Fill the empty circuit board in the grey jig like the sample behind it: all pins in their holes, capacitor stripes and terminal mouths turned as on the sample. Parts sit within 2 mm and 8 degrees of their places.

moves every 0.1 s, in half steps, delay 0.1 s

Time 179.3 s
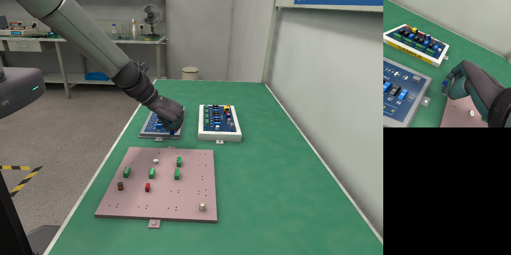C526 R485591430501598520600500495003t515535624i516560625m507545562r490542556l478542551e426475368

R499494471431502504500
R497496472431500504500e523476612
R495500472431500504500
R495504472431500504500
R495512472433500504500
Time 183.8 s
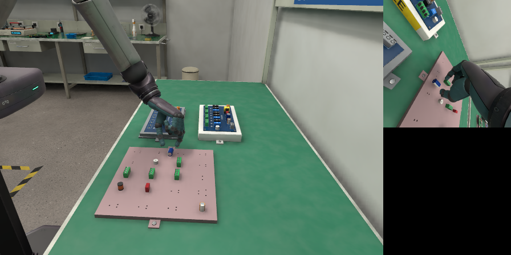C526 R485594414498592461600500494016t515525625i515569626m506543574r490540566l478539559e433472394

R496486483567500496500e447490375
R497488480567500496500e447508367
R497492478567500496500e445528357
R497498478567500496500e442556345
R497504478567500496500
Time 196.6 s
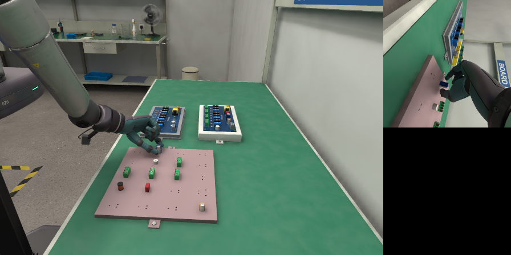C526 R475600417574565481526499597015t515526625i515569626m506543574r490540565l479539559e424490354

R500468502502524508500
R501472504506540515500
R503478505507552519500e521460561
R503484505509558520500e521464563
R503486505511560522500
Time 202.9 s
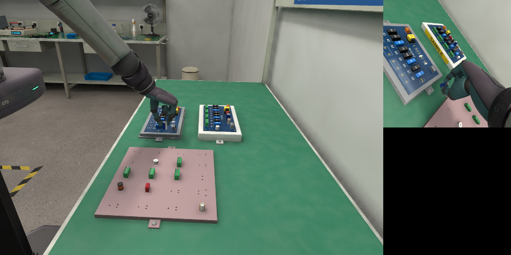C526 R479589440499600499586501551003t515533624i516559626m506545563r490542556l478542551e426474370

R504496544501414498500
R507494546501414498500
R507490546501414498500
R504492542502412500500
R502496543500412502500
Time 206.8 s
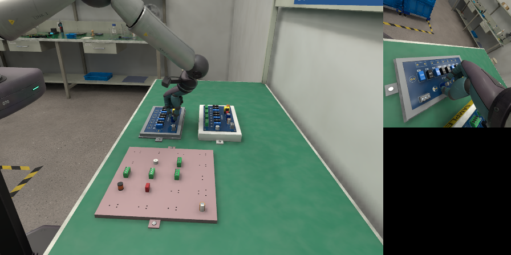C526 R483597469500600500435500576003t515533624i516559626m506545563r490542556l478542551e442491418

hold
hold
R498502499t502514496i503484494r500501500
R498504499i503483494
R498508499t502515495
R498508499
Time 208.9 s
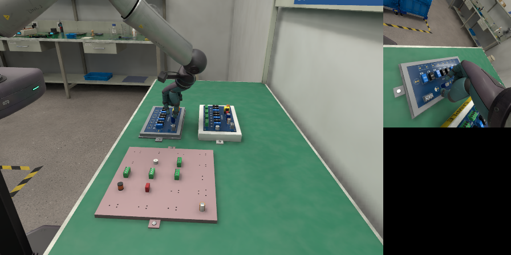C526 R481591462500600500443500582013t515527624i515568626m507543572r490540563l478539556e439481411

R464496375500576500500r500500502l501500502e457428406
R465498379500582500500m500500501l501500502e453436408
R466498385500584500500e450444411
R467498391500584500500l500500502e449450416
R468498394500584500500l500500501e447458416
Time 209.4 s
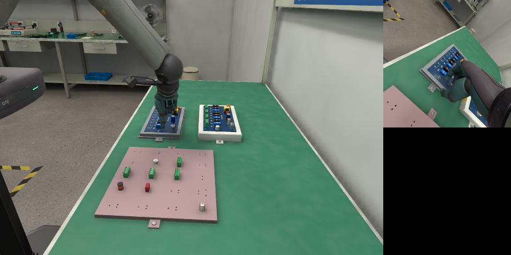C526 R476591441500600500486500599013t515527624i515567625m507543574r490540566l479539559e431470396

R469500396500584500500e445464417
R470500400500584500500
R470500400500584500500
R471500404500582500500
R474500416500570500500
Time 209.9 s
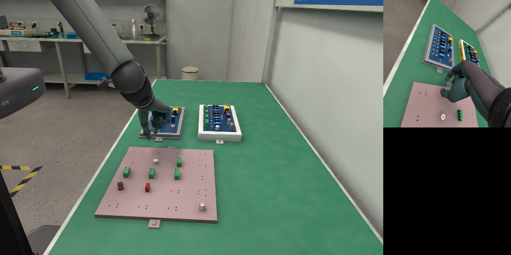C526 R470591421501600500543499590013t515527624i515567625m507543574r490540566l478539560e420463378

R475500432500558502500e441516391
R478502444499546502500e430550363
R478502450499542502500e407602319
R478498433500552500500e376638300
R477492413500566500500e360648322
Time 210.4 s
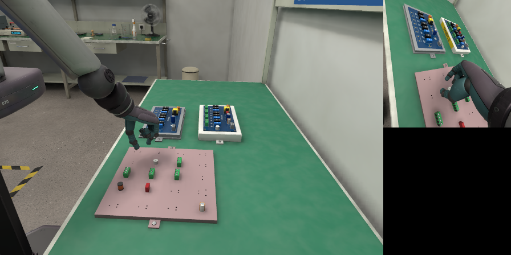C526 R465592407499600500575501566013t515527624i515567625m507543574r490540566l478539560e407469352

R474490393500578498500
R474492383499582496500
R472496383499578496500e383572440
R472500392500568498500e402552462
R475510412498552500500e427544472
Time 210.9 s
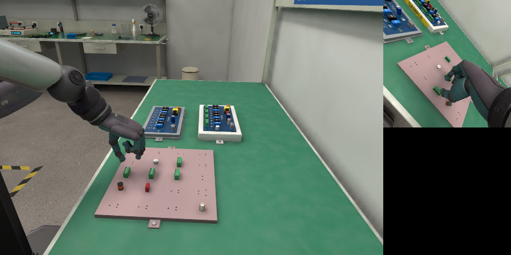C526 R460591385500600501598500518013t515527624i515567625m507543574r490540566l478539560e377494324

R480522435498538500500e452542479
R489526462498524500500
R493526481500516500500
R496518493
R498512499
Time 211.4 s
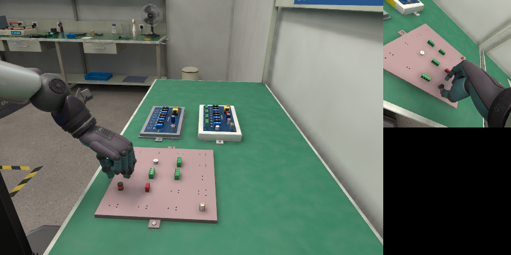C526 R457594374500600500600500496013t515527624i515567625m507543574r490540566l478539560e371501321

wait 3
R498500500
hold
R499500502
hold
hold
R499516502t500504500i500496500
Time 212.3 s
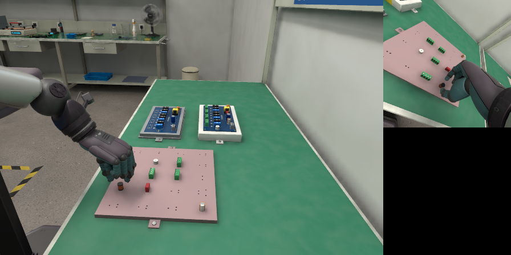C526 R457596374500600500600500494013t515527624i515567625m507543574r490540566l478539560e371503321

R499528502
R499530502498500500500t500504500i500496500
R499520502t500504500i500496500
Ri500496500
Rt500503500i500495500
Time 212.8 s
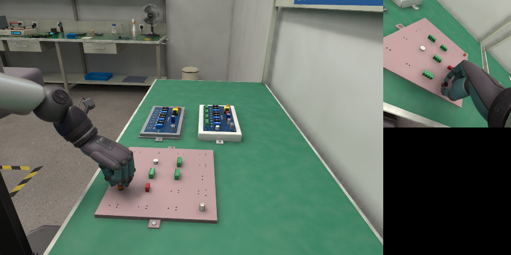C526 R457600374500600500600500494006t515532624i516562625m507543574r490540566l478539560e372506320

Rt500504500i500495500
Ri500499500
Rt500502500i500496499
Rt501506498i502492497m500500498r500500498l501500499
Rt501510497i502488496m500500497r500500497l501500497
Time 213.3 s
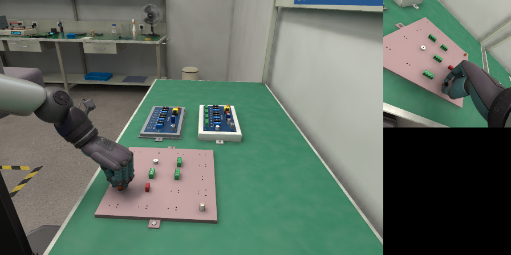C526 R457601374500600500600500494002t515534625i516559626m507543574r490540566l478539559e372507320

Rt501510496m500500497
R498498500t501511496i502488496m500500497r500500497l501500497
R498486500m500500497r500500497e491492498
R499470504t500507498i501491497m500500497l501500498
R501448514t500503499i500494498m500500497r500500497l500500498
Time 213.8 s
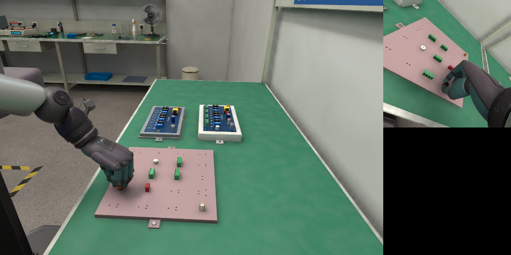C526 R457600374500600500600500494000t515536624i517558625m507543570r490540562l479539556e372507320

R506434532m500500497r500501498l500501498e513448513
R515434564i501495499m500501498l500501499e543460514
R523446597t501505499r500502499l500501500e581484520
R532464626e617508525
R536482640e643524538
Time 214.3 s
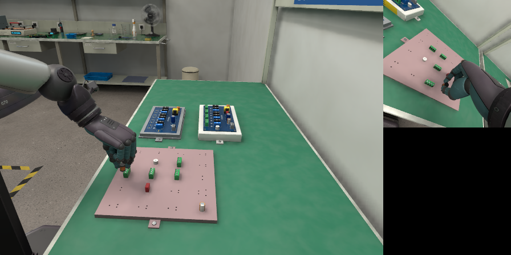C526 R459590382500600500600500494002t515534624i516558626m507544566r490541559l479540553e377499322

R538492647e657534555
R536498650500502498500e660536568
R537498652e658534583
R537500652e652532599
R537498652e639530608
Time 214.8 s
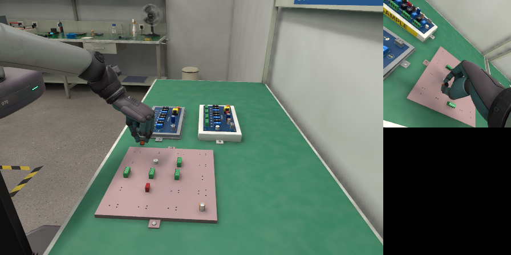C526 R467587413500600500600500494001t515534624i516558626m507544566r490542559l479540554e413506337

R537500652m500500501r500500501e627528617
R536498650e614526625
R536500650e602522634
R536498650e589524639
R536500650e577522642
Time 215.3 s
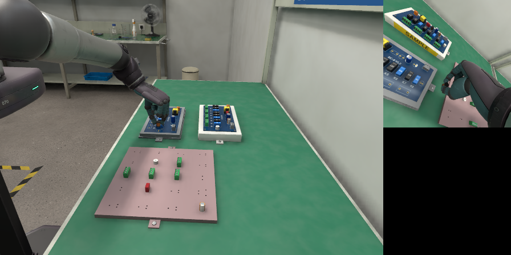C526 R475587440500600499600500493001t515534624i516558626m507544567r490542560l479540554e433510356

R536498648e565522641
R534500640500502500500e553522633
R528516617e539526618
R522532589e526530590
R511544553t501506499i501494498e515532560
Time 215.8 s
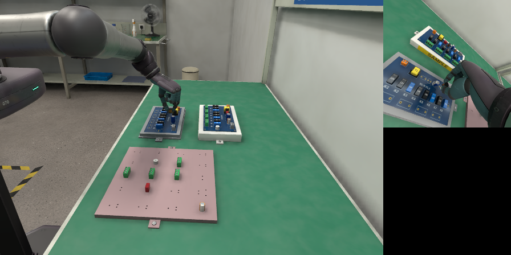C526 R482588469500600499600500493001t515534624i516558626m507544567r490542560l479540554e446515383

R504546526501500498500t501505499r499500499e508530531
R500538508i500495498e504528516
R499526502
R498516499
hold
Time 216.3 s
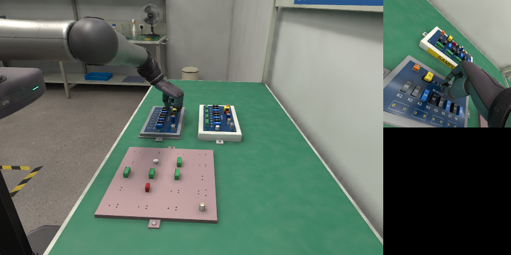C526 R484596476500600499600499492001t516534624i516558625m507544567r490542559l479540554e447520391

hold
R500500498
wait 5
R497496497
R499496496
hold
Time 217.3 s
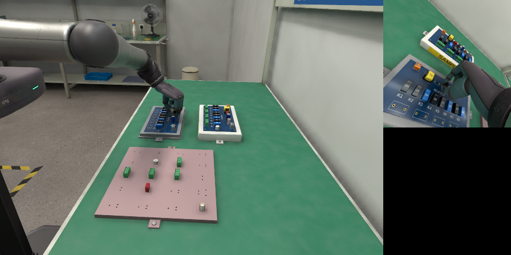C526 R484598476501600499600499492001t516534624i516558625m507544567r490542559l479540554e448521391

hold
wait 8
R497500497
R499504496
R500506498
R500506498
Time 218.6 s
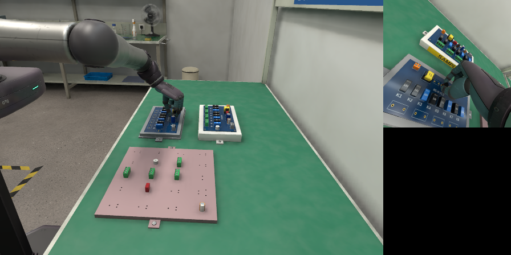C526 R484598475501600499600499492001t516534624i516558625m507544567r490542559l479540554e447521390

R498506499
R498504499
hold
hold
hold
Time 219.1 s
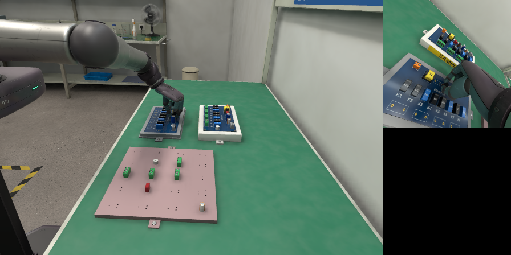C526 R484599475501600499600499492001t516534624i516558625m507544567r490542559l479540554e447521391

R498502499t500507498i501494499
R498504499i501494498m500500499
R498506499t500508498i501493498r500500499l500501499
R498508499
Rt500509497i501492497m500500498r500501498
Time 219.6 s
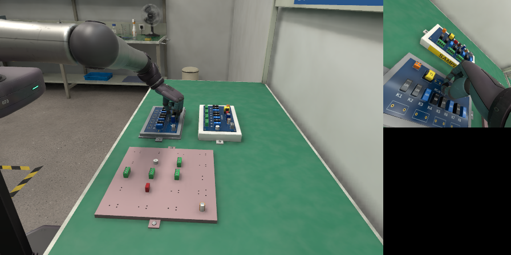C526 R484600475501600499600499492001t515535624i516557625m507545566r490542559l478541553e448522391

Rt501510497i502490497l500500499
Rt501512496i502489496m500500498r500501498
Rt501513496i502488496l500500499
Rt501515495i502486495
Rm500500499
Rt501512496i502489496
R499502496t500504499i501497499
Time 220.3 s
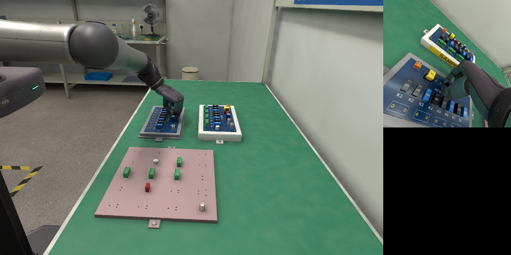C526 R484600476501600499600499492001t515535624i517557625m507545563r490543556l478541551e448522391

R497498497t500499500i500501500m500500501
Rt500497500i499503500
R497496497t500495500i499505500
R497484497t500491500i499510500m500500502r500498503l500500501
R499470494t500494500i499510500m500497505r500497504l501498506
R498454484i500505500m499499507r500498506l501498505
R495446464m499501505r500500504l500500502e491470461
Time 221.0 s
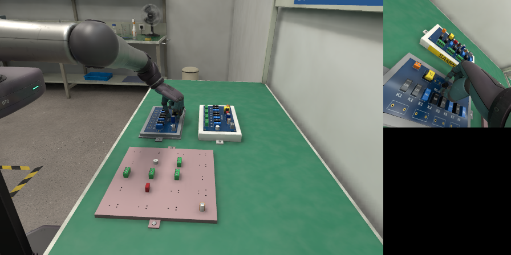C526 R484598475501600499600499492013t515527624i515566625m507544566r490541559l478541553e447521390

R489456431i500499500m500501504r500500502l500500502e482474426
R485470397m500500502r500500502e469478398
R484484372m500500502r500500502e458478378
R482494358500498502500m500500502r500500502l501500502e446478369
R481496352r500500502e433478368
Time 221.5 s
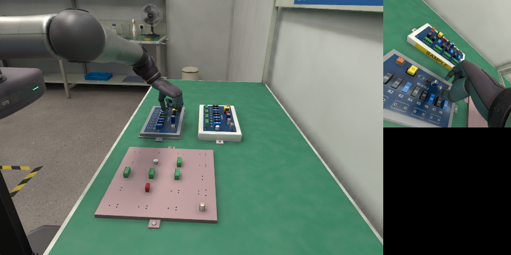C526 R482591461501600500600499492014t515526624i515567625m506543572r490540564l478539558e443516376

R480500350e423480368
R478500351e414480375
R481498352e405476379
R479500353500498500500e397476389
R479500355e388476395
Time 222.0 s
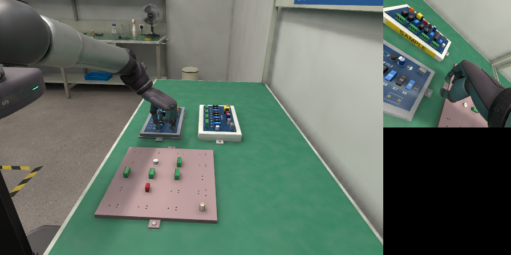C526 R479591432500600500600500493014t515526624i515567625m507543574r490540566l479539559e428511350

R482502365e392478411
R483506379e403484429
R488518408e429496451
R491530436e453510468
R493534463e475518481
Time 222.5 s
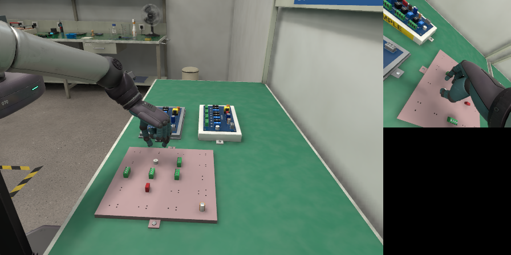C526 R476592407500600500600500494014t515526624i515567625m507543574r490540566l479539559e409507333

R496530483e489522488
R498520492e500518498
R498512499
R498506500
hold
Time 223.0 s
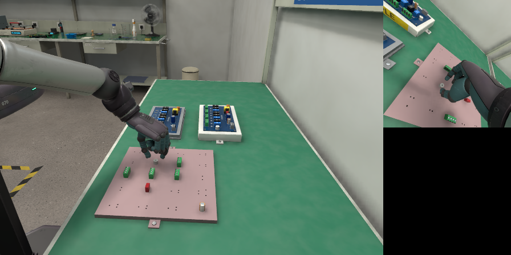C526 R475597402500600500600500494014t515526624i515567625m507543574r490540566l479539559e405511331

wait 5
R499500502
hold
hold
hold
R499510502t500504500i500495500
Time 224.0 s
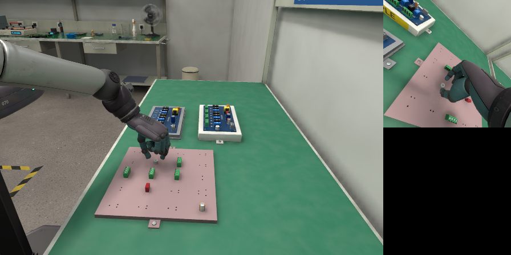C526 R475598402500600500600500494014t515526624i515567625m507543574r490540566l479539559e406511331

R499518502
R499520502t500504500i500495500
R498514500t499503500i500495500
Rt499503500i500495500
Rt500503500i501495500
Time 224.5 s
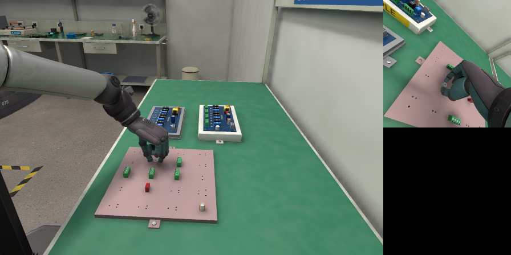C526 R475601402500600500600500494005t515531624i515560626m507543574r490540566l479539559e407513331

R498500500t500504500i501495500
Rt500501500i500497499
Rt501505498i501493497m500500499r500500499l500500499
Rt501509497i502489496m500500497r500500497l500500497
Rt501510497
